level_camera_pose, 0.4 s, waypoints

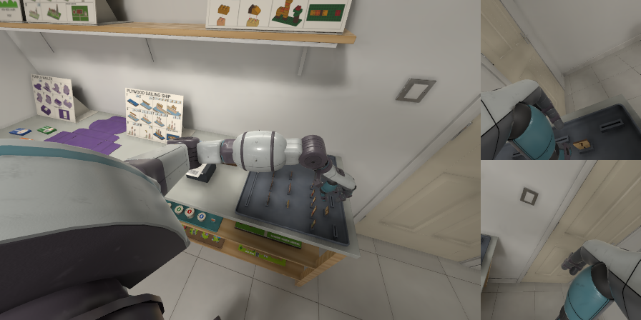R 557 144 94, 0 100 0, 74 0 68, 119, tips 21 -14 152, 30 130 154, 6 130 155. L 361 547 350, 9 100 -3, -99 9 8, 14, tips 21 -34 153, 23 -82 155, 9 -55 93. Base. Head 48 44. Camera 640, 0 69 72, 100 0 0
R639536273500600500574500568119t500500500i500500500m500500500 L590637337509600497401509508014t500500500i500500500m500500500 B500500500 E500500

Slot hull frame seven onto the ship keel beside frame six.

L590646336509600497401509508005t500492500i501509500
